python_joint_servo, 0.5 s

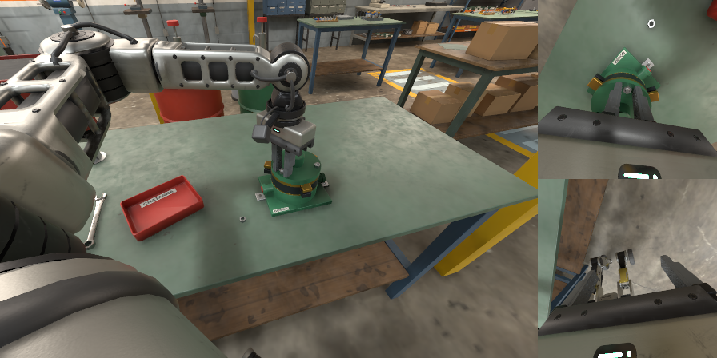R joints 118 58 -95 122 -67 98 -115, 341 -215 1067, 0 0 -100, 0 -100 0, 110. L joints 100 53 -98 107 -85 88 -136, 433 228 960, 1 0 -100, 16 99 0, 20. Torso joints 393. Base. Head 34 43. Camera 109 46 1272, 61 41 -68, 56 -83 0
right.servo_j([2.058, 1.014, -1.655, 2.130, -1.175, 1.713, -2.007])
right.gripper.move(0.110)
left.servo_j([1.737, 0.921, -1.710, 1.859, -1.480, 1.532, -2.377])
left.gripper.move(0.020)
torso.move(0.393)
base.move(0.000, 0.000, 0.000)
head.move(0.595, 0.750)

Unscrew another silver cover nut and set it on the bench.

left.servo_j([1.737, 0.921, -1.710, 1.859, -1.480, 1.532, -2.342])
left.gripper.move(0.000)
